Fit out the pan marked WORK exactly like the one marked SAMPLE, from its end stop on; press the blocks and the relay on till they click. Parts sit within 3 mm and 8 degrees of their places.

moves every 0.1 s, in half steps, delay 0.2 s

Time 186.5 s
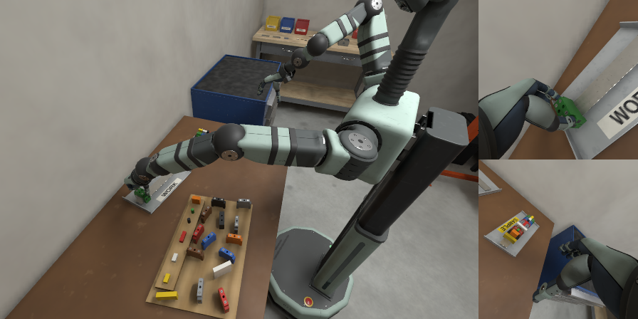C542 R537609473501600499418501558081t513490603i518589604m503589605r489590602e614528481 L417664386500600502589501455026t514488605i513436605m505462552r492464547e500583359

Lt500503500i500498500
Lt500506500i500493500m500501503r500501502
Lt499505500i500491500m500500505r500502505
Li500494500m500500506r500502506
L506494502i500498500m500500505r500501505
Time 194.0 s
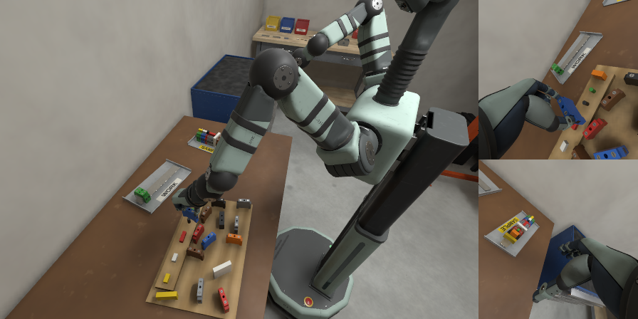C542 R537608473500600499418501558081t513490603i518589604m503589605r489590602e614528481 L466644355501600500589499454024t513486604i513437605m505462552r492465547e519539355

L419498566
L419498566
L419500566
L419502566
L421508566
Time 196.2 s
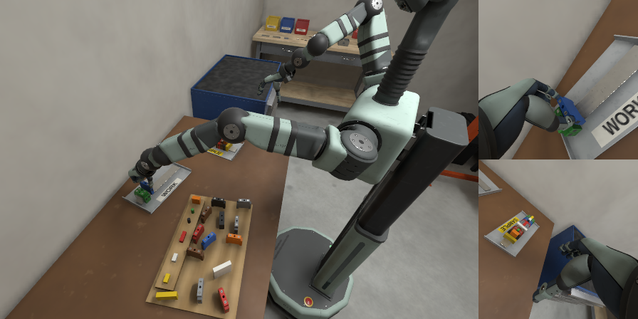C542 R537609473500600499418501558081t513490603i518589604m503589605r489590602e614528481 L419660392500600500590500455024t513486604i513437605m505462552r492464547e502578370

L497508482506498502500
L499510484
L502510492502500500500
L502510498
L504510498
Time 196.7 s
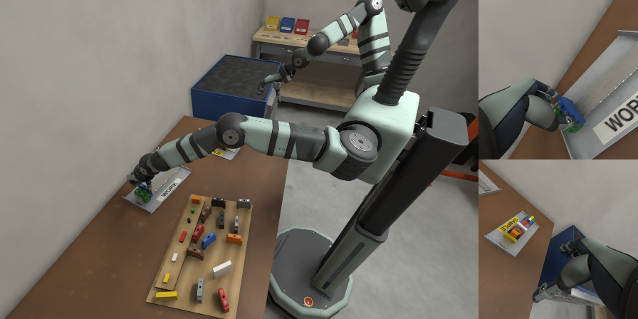C542 R537609473500600499418501558081t513490603i518589604m503589605r489590602e614528481 L418662389500600503590502456024t513486604i513437605m505462552r492464547e501580368

L506510498
L506510498
L504512498
L504510498
hold
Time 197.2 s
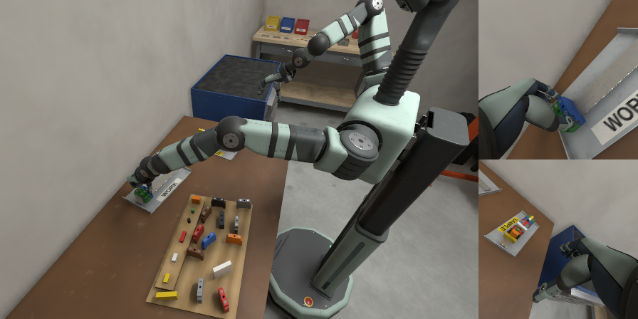C542 R538608473500600499418501558081t513490603i518589604m503589605r489590602e614528481 L418664389499600503590502456024t513486604i513437605m505462552r492464547e501582367

hold
L504504498t501493499i500506499
L504500498t500499500i500499500
L504498498t500501500
Li500499500
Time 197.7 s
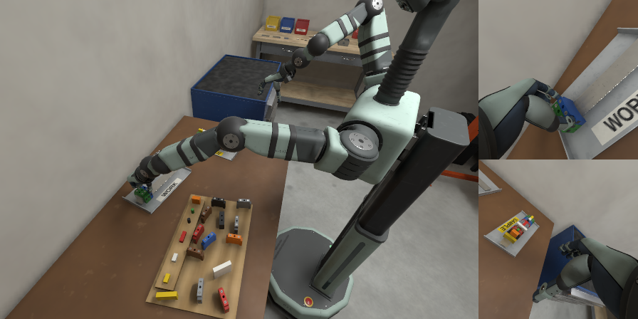C542 R538609473500600499418501558081t513490603i518589604m503589605r489590602e614528481 L418664389499600504590502456025t513487604i513437605m505462552r492464547e501583367

Lt500501500i500499500
Lt500501500i500499500
Lt499505500i500495500
Lt499507500i500491500m500501504r500501504
Lt499505500i499493500m500502506r500501505
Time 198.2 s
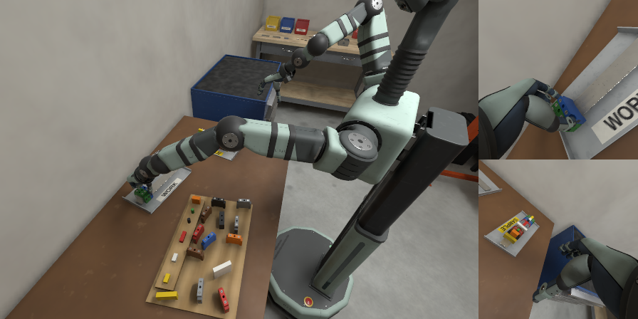C542 R537609473500600499418501558081t513490603i518589604m503589605r489590602e614528481 L418664389500600503590502456028t514489605i513434605m505462552r492464547e501582367

Li500497500m500501506r500500506
L504494500m500500505r500501505
L506476500i500501500m500499504
L510456495500498500500r500501502
L523452487500490500500
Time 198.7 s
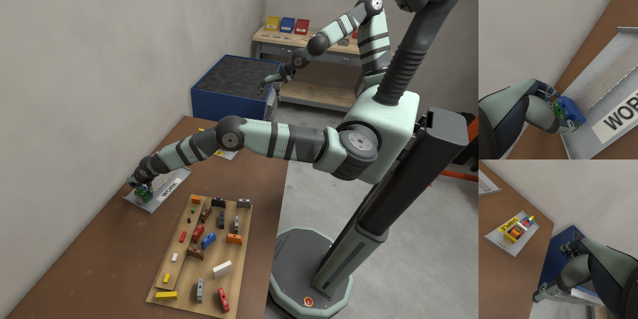C542 R537609473500600499418501558081t513490603i518589604m503589605r489590602e614528481 L418664389500600503590501456036t513494605i513427605m505464559r492465553e501582367

L539462476500480500500m500500501r500500501
L554474463498470500500
L564484455498464500500
L568490450498464500500
L569492448498464500500
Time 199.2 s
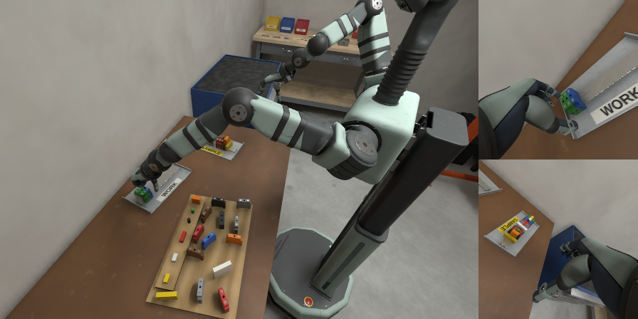C542 R537609473500600499418501558081t513490603i518589604m503589605r489590602e614528481 L427654382499600503596501473037t512495605i513428605m505463562r492466555e505564369

L568494450498462498500
L568496450500462498500e523466515
L568496450500464500500e521470515
L568498452498464500500e519474511
L568500450498462498500
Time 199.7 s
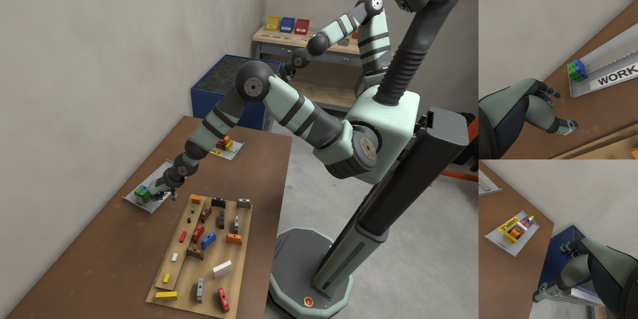C542 R537609473500600499418501558081t513490603i518589604m503589605r489590602e614528481 L443653370499600502600501504037t512495605i513428605m505463562r492466556e512550372

L568502450498462498500
L568504450498464500500
L568506450500464500500
L568506452500464498500
L568506452498464498500
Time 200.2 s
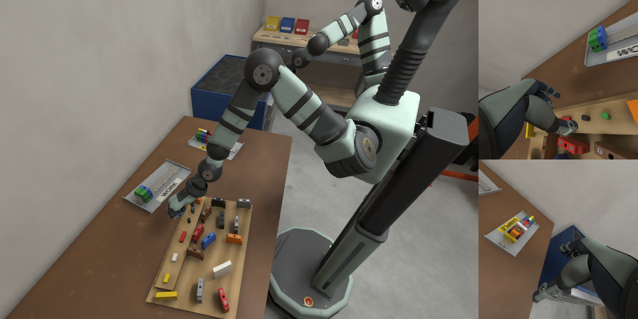C542 R537609473500600499418501558081t513490603i518589604m503589605r489590602e614527481 L463654355499600501591501541037t512495605i513428605m505463562r492466556e516544373

L568506452498464500500
L564508453500464500500
L552506461500472498500
L539504472500480498500
L521502485
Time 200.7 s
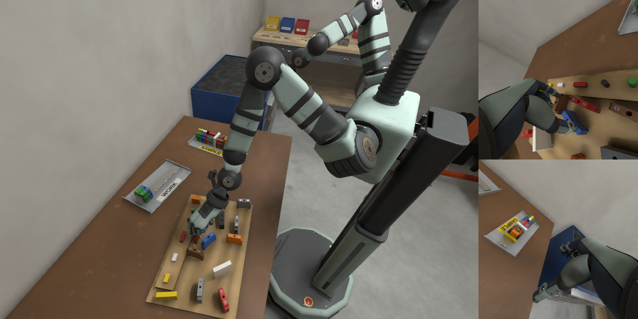C542 R537609473500600499418501558081t513490603i518589604m503589605r489590602e614527481 L479656344499600500575500566037t512495605i513428605m505463562r492466556e517543374

L508500496498496500500
hold
L502498502500500500500
L502500502t500499500i500501500
L504514502
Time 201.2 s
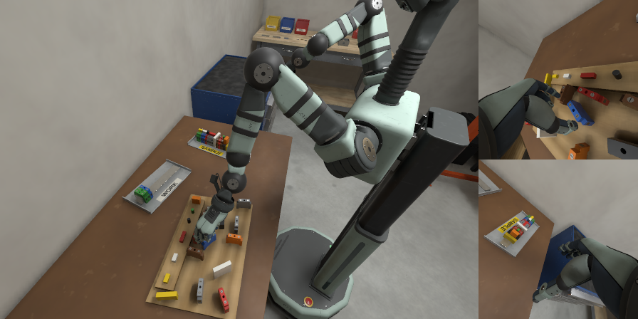C542 R537609473500600499418501558081t513490603i518589604m503589605r489590602e614528481 L484657340500600500568500573037t512495605i513428605m505463562r492466556e517544374

L504526506t500494500i500506500m500500499r500500499
L502530506t500498500i500502500m500500501r501500500
L500528502t500497500i500503500m499500500r500500499
L502516500500498500500t500501500i500498500m500500501r500500501
L504504500
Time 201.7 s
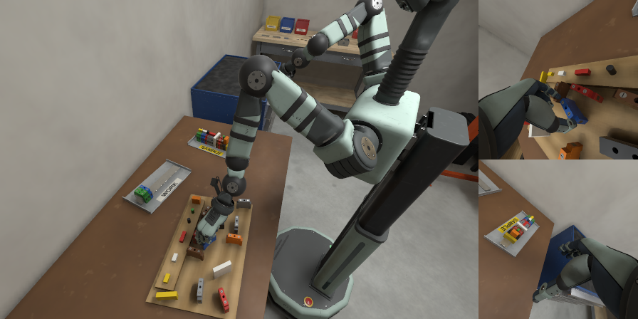C542 R537609473500600499418501558081t513490603i518589604m503589605r489590602e614527481 L484662341500600500568500573031t513491605i513432605m505463562r492466555e514548375

Lt500501500
hold
Lt500498500i500501500
Lt500495500i500505500
hold
Lt500495500i500505500
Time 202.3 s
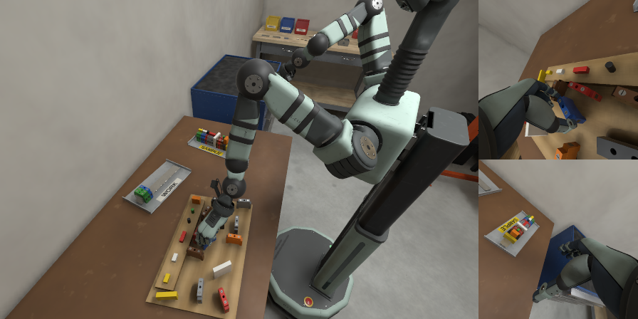C542 R537609473500600499418501558081t513490603i518589604m503589605r489590602e614527481 L484664341500600500568500574032t512492605i513430605m505463563r492466556e513551376

L502498500t500496500i500505500
Lt500501500i500502500
Lt500496499i500505499m500500499r500500499
Lt501491499i501509499m500500497r500500497
L502494500t501486498i501512498
L502476500m500500497
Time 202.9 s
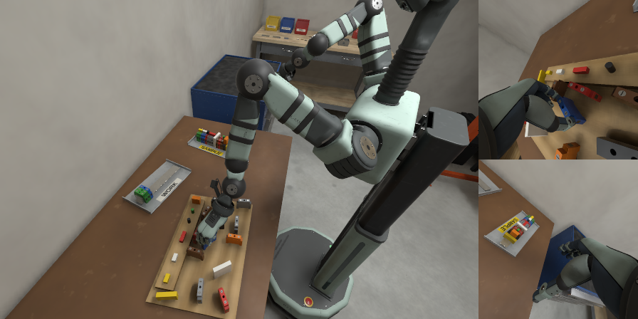C542 R537609473500600499418501558081t513490603i518589604m503589605r489590602e614527481 L484664341500600500568500574025t513488604i513436605m505463562r492466555e513551376

L502452502t501486498i501514498m500500497r500500498
L494428508500502500500r500500498
L485416517500506500500m500500497r500500498
L471436528500518500500i502513497r500500498
L458466536500530500500
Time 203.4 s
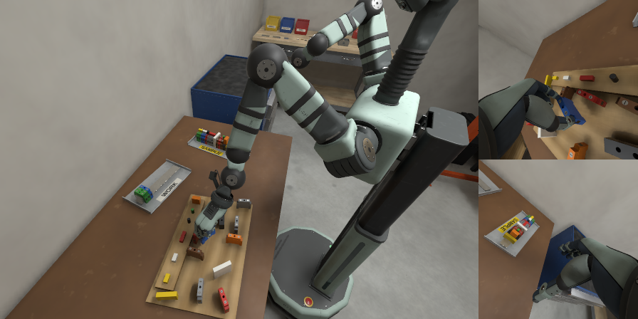C542 R537609473500600499418501558081t513490603i518589604m503589605r489590602e614527481 L483652342500600500569500573024t513486605i512437606m505463558r492466552e519542375

L444484547500536500500m500500498r500500498
L439490553500538500500
L439490553500538500500
L439490553500538500500m500499498r500499498
L439490555500538502500
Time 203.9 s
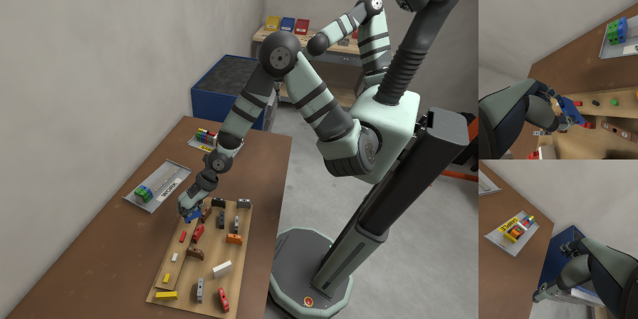C542 R537609473500600499418501558081t513490603i518589604m503589605r489590602e614528481 L469645354501600500587500550024t513486605i513437605m505463555r492466549e524536374

L441492555502538502500
L441496555502538500500
L437498555500538500500r500499499
L439498553500538500500
L439498553500538500500
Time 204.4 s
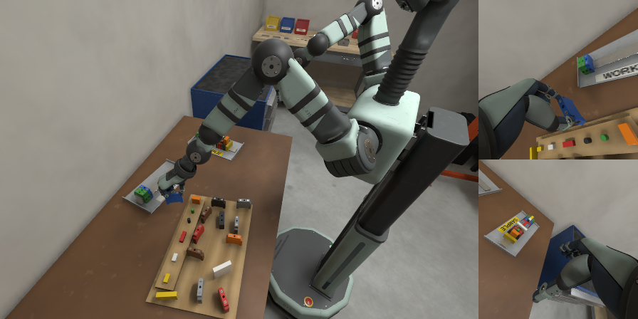C542 R537609473500600499418501558081t513490603i518589604m503589605r489590602e614527481 L451643369500600500599500516024t513486605i513437605m505462553r492465547e520539373

L439500555500538502500
L441504555502538502500
L441504553502538500500
L441506551500536500500
L450510547500536502500
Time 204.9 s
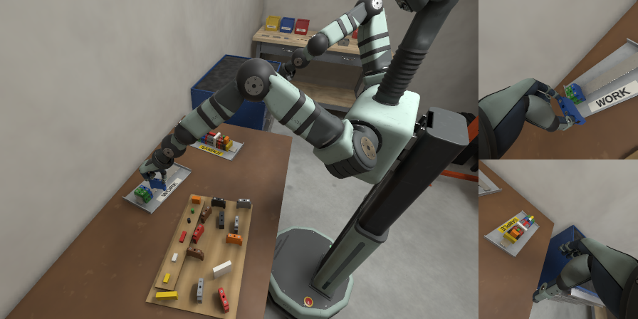C542 R537609473500600499418501558081t513490603i518589604m503589605r489590602e614527481 L434644383500600500598500480024t513486605i513437605m505462553r492464546e513549372

L462516536500532502500
L473536525502520500500
L483558517
L492562508
L500550504500500502500
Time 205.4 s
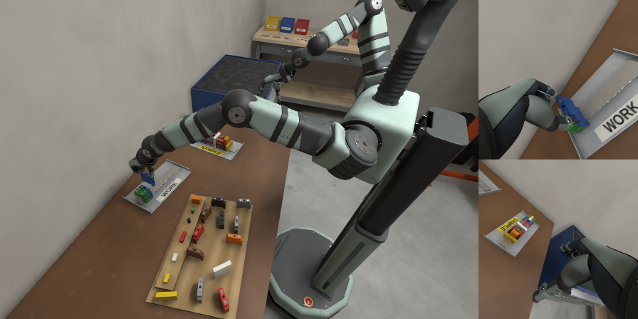C542 R537609473500600499418501558081t513490603i518589604m503589605r489590602e614527481 L422651393501600500590499456024t513486605i513437605m505462553r492464546e505566370

L504526502
L504506500
hold
hold
L500500494504498500500
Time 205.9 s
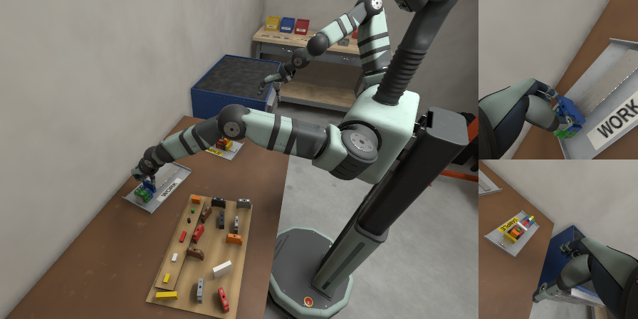C542 R537609473500600499418501558081t513490603i518589604m503589605r489590602e614527481 L421660394500600500590500455024t513486605i513437605m505462553r492464546e502576371

L495504488506498498500
L497508486506498498500
L499510490
L502510494
L504510500
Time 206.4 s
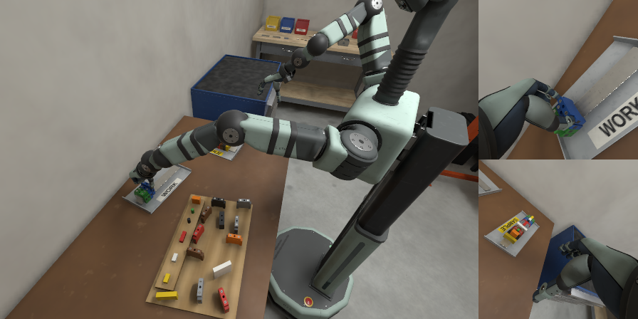C542 R537609473500600499418501558081t513490603i518589604m503589605r489590602e614527481 L420662392501600503590500457024t513486605i513437605m505462553r492464546e502579368

L504510500
L504510500
L504510498
hold
hold
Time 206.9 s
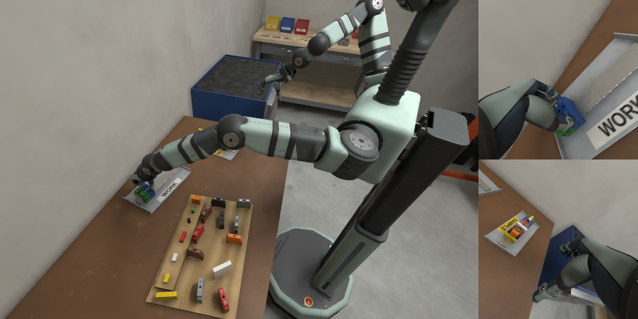C542 R538608473500600499418501558081t513490603i518589604m503589605r489590602e614527481 L420664392500600504590501457024t513487605i513437605m505462553r492464546e501581367

L504504498t500493499i500506499
L504498498t500499500i500499500
L504498498t500501500
Li500499500
Lt500501500
Lt500501500i500499500
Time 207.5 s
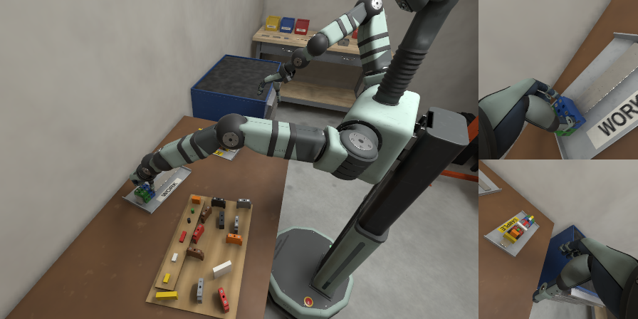C542 R537609473500600499418501558081t513490603i518589604m503589605r489590602e614528481 L420664392501600504590501457026t513488605i514436605m505462553r492464546e501581367

Lt500505500i500495500
Lt500506500i500491500m500501504r500501504
Li499493500m500502506
Li499497500m500501506r500501504
L504492502m500500505r500501505
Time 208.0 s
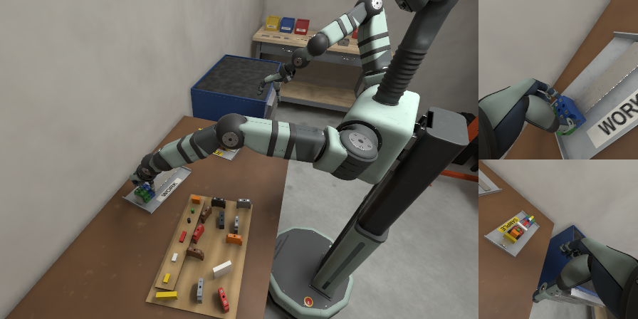C542 R537609473500600499418501558081t513490603i518589604m503589605r489590602e614527481 L420664392501600503590500457033t513492605i513431605m505463554r492465547e501581367

L506474500m500499504r500501505
L512458493500502500500t500499500
L530454470500508500500
L551460445500512500500
L564474427500516500500
